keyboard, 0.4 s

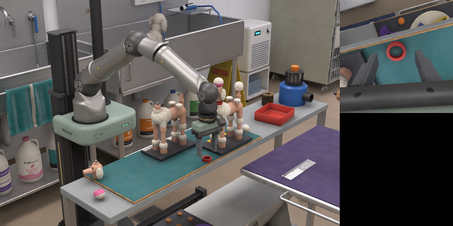R 127 816 1665, 0 100 0, -81 0 -58, 59. Base. Camera 867, 0 37 93, 100 1 0

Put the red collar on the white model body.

> f11
